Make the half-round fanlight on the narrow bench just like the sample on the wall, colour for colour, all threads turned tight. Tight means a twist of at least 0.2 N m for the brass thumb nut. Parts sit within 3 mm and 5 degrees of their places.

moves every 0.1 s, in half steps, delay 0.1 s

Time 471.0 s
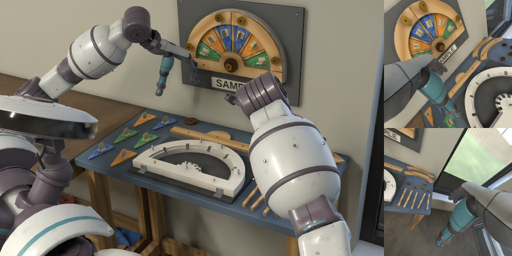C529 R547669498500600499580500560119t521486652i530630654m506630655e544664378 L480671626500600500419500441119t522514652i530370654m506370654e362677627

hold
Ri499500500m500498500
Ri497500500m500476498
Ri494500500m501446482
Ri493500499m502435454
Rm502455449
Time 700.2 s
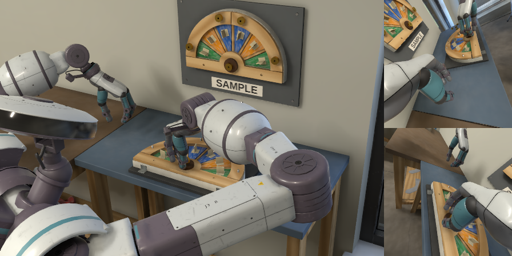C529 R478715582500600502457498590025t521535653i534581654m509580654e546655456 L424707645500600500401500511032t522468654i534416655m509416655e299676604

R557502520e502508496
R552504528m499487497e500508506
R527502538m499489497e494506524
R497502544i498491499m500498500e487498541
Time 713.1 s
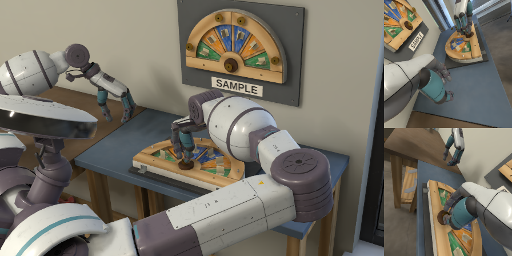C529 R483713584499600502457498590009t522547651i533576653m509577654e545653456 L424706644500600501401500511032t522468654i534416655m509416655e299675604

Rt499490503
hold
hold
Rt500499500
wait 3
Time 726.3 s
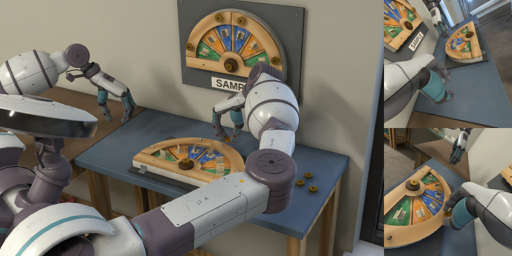C529 R518711608499600499418500557017t521538653i534575654m509576654e532671488 L424706644500600501401500511032t522468654i534416655m509416655e299675604

R489514511
R500512502
hold
hold
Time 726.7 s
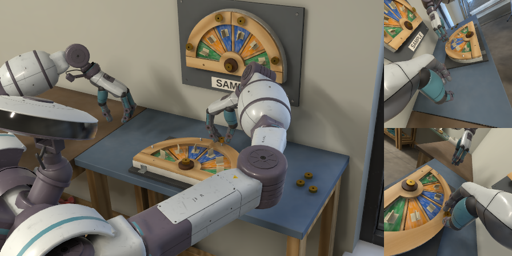C529 R513714613500600499415500552017t521538653i534575654m509576654e529672493 L424706644500600501401500511032t522468654i534416655m509416655e299676605

R500500500
hold
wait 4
R498500500500500502500
R498502500
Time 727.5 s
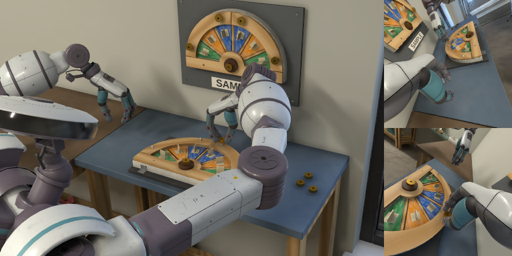C529 R513714613500600499415500552017t521538653i534575654m509576654e530672492 L424706644500600501401500511032t522468654i534416655m509416655e299676604

hold
R500504502
R500506502
R500508500
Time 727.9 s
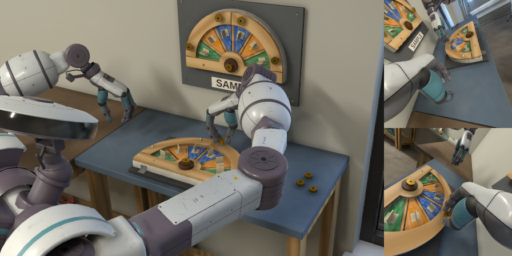C529 R513714613499600499415500552017t521538653i534575654m509576654e530673493 L424706644500600501401500511032t522468654i534416655m509416655e299676605

R500508500
R500508500t502512497m499494498
R500508500
R500508500
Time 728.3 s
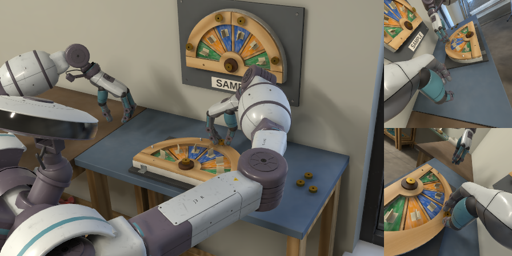C529 R513716613499600499415500552017t521538653i534575654m509576654e530674493 L424706644500600501401500511032t522468654i534416655m509416655e299676604

R500508500
R500508500
R500500500
hold
hold
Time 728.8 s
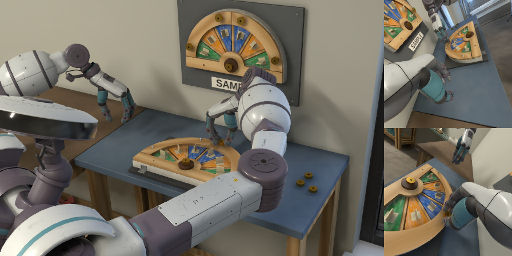C529 R513716613499600499415500552017t522538653i534575654m508576654e530674493 L424706644500600501401500511032t522468654i534416655m509416655e299676604

hold
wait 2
R500502498500520500500
R500504498500538500500
R500504498500550500500
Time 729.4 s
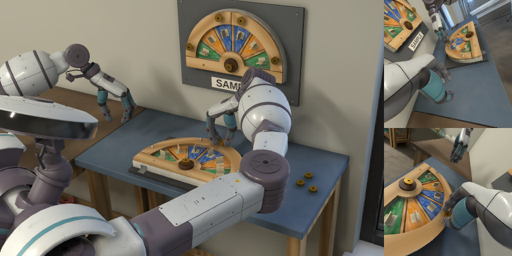C529 R513716613499600499420500560016t521539653i534575654m508576654e531674491 L424707645500600501401500511032t522468654i534416655m509416655e299676604

R500504498502554500500e534482446
R498504500502558500500
R498504500502554500500t502509498i499496499m500496499
R498506500502534502500t501503499i500498499m500499499
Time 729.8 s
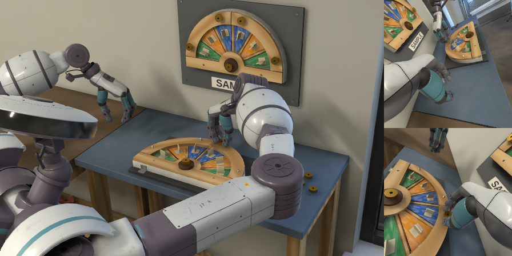C529 R513716613500600500448500585016t521539653i534574654m508576654e537671481 L424706644500600501401500511032t522468654i534416655m509416655e299675604

R500504500502514502500t500499500i500501500m500501500
hold
Rt500499500i500501500m500501500
Ri500501500m500501500
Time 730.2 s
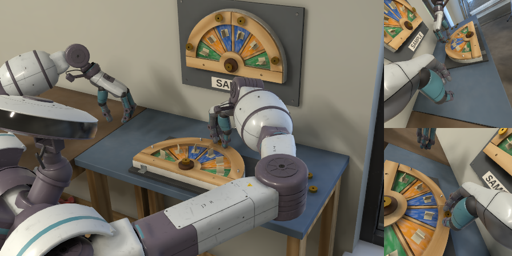C529 R513717613499600501457499590019t521537653i534576654m508577654e539669477 L424706644500600501401500511032t522468654i534416655m509416655e299675604

Rt500497500i500503500m500503500
Rt500497500i500504500m500503500
Ri500503500
Rt500499500
R498500500
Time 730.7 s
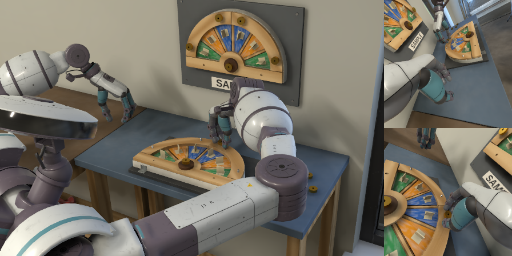C529 R513717613499600501457499590026t521534653i534580654m508581654e539669477 L424706644500600501401500511032t522468654i534416655m509416655e299675604

R488500499
R478498500502500498500t500501500e500486500
R472498502
R476498498t501501500
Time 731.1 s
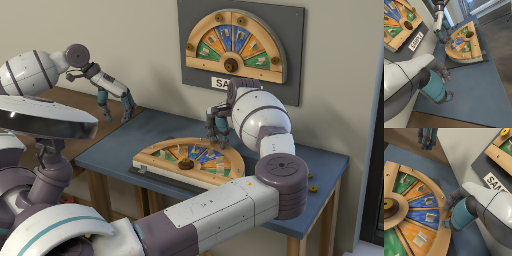C529 R510717613500600502457499590026t521534653i534580654m508581654e539668477 L424706644500600501401500511032t522468654i534416655m509416655e299675604

R491500479
R511500463
R534500472i499501500
R546500499
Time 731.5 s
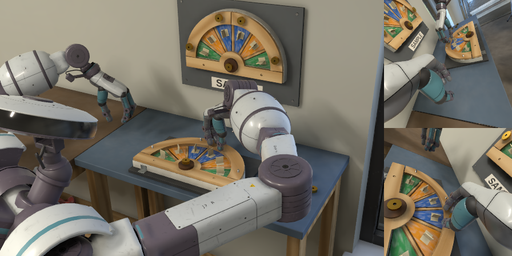C529 R509717608500600502457498590028t521534653i534580654m509586656e540667474 L424706644500600501401500511032t522468654i534416655m509416655e299675604

R557502520m500491498e493506516
R552504528m499487497e488502525
R527502536i499496500m500489497e481500539
R497502542i498491499m500498499e477500544
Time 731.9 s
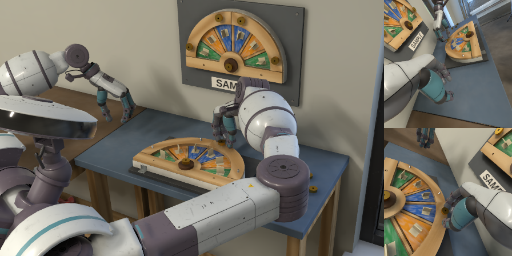C529 R518716613499600502456498590029t522535653i535588656m509579654e540669476 L424707645500600501401500511032t522468654i534416655m509416655e299676604

R468500526i499492499m500502500e486494527
R452500500i500498500e500490500
R449500480i500501500m500502501e509490483
R452500472t505504500e512492477
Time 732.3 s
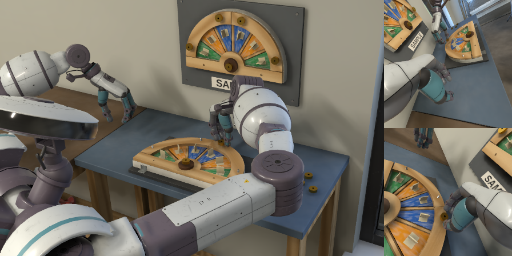C529 R513717616500600501457499590030t516529654i533579655m509580654e537668480 L425707645500600501401500511032t522468654i534416655m509416655e299676605

R475500462t507509499e519498463
R505500456e521498457
R536500473t500501500
R548500500
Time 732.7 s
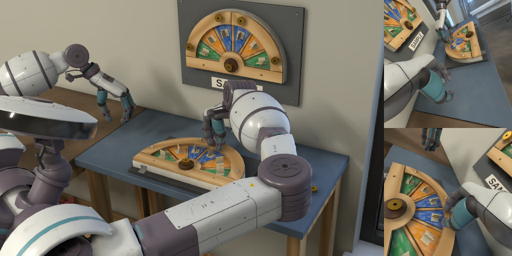C529 R509717609500600502457498590026t523536653i533580655m509584656e540667474 L424706645500600501401500511032t522468654i534416655m509416655e299676604

R557504518m499493498
R554504528m499488496
R529502538m499489496e481500537
R497502542i498491498m500498499e477494544
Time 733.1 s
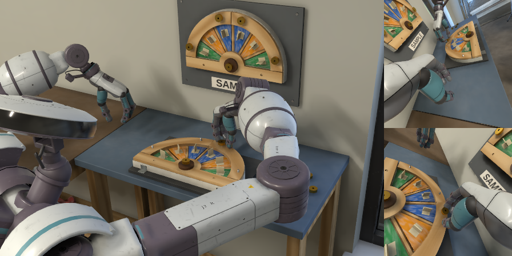C529 R518717613499600502456498590028t522535654i535588656m509580654e540669476 L424707645500600501401500511032t522468654i534416655m509416655e299675604

R466500526i499493499m500502501e486490525
R452500500i500499500
R451500480
R452500470
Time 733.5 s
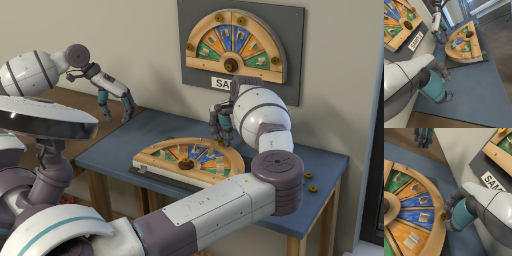C529 R514717616500600501457499590028t516531654i533579655m509580654e537668480 L424707644500600501401500511032t522468654i534416655m509416655e299676605

R473500460t507509499
R505500456t504507499i500501500e521496457
R536500475t501501499e514500471
R550500500t499499500e502508496
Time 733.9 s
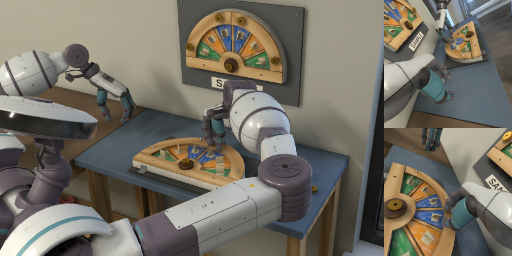C529 R509717608500600502457498590025t523537653i533580655m509584655e541667474 L424706645500600501401500511032t522468654i534416655m509416655e299676604

R557504518e493510518
R554504528m499489497e488506523
R527502538i499496499m499490497
R497504542i499491498m500497499
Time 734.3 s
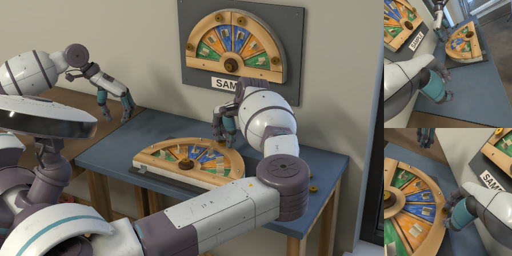C529 R518717613499600502456498590029t521535653i535588656m509580654e540668476 L424706645500600501401500511032t522468654i534416655m509416655e299675604

R468500526i499493499m500501501
R454500499i500499500
R451498480e509488481
R450500474t506504500m500501500e509484483
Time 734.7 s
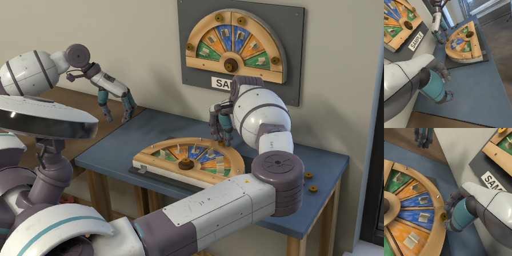C529 R513717616500600501457499590030t515530654i533579654m509580655e537669480 L425707644500600501401500511032t522468654i534416655m509416655e299676605

R463500483t508508499i500501500e507492486
Rt505508499
Rt500502500
Rt499499500
